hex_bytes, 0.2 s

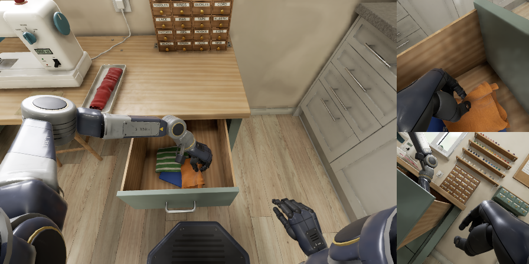R 241 575 120, -25 67 70, -22 -75 63, 6, tips 16 32 124, 16 61 125, 6 43 75, -10 40 66, -21 39 59. L 3 666 281, -14 97 -21, -99 -15 -3, 0, tips 17 -38 123, 17 -54 124, 7 -45 63, -10 -43 56, -22 -42 51. Base. Head 0 55. Camera 745, 0 82 57, 100 0 0

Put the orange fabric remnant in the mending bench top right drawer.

800800800800800800F048008008008008008008008008008008008008008008007FB7CB81F8157F7802FFF800800800800800800800800800800800800800800800800800800800800
